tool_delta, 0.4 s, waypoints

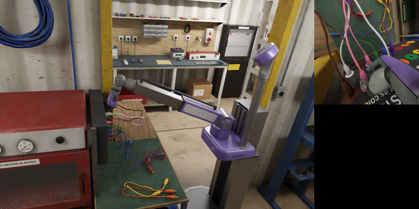R -292 766 1446, -67 60 44, 26 74 -62, 13, tips 19 36 121, 24 66 123, 4 63 122, -7 28 64, -17 31 57. Base. Camera 1157, 3 45 89, 100 -8 0

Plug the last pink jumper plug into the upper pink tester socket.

R501500502501500501487t504541472i496472490m501475487r500500499l500499501 B500500500
